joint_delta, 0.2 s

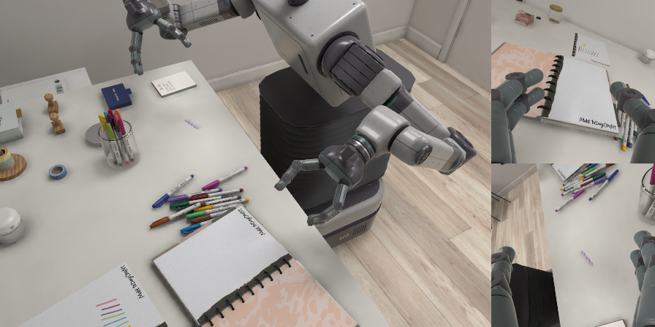R joints 85 34 -27 121 106 -90 103, 575 -34 955, -10 79 -60, 89 -20 -40, 126, tips 0 -75 146, 12 74 147, -12 74 147. L joints -21 30 80 142 -105 55 -75, 483 515 904, 93 17 -32, 26 -94 24, 73, tips 0 50 146, 12 -40 147, -12 -40 147. Torso joints 42. Camera 800 910 1530, -31 -62 -72, -89 45 0

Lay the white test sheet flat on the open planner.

R499500500500500500500500 L550562395470386431591481t500491500i500512500m500512500
